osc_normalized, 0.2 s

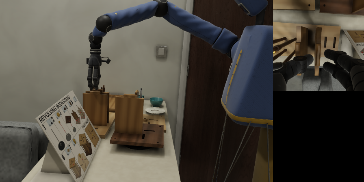R 899 56 260, -1 6 -100, -4 100 6, 22, tips 0 -23 176, 15 21 178, -15 22 178. Base. Camera 460 1403 581, 14 -96 -24, -99 -16 4

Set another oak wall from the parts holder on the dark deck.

[0.010, 0.001, -0.068, -0.005, -0.003, -0.007, 0.74, 0.000, 0.011, -0.002, 0.000, -0.016, -0.004, 0.000, -0.014, -0.003, 0.000, 0.000, 0.000]
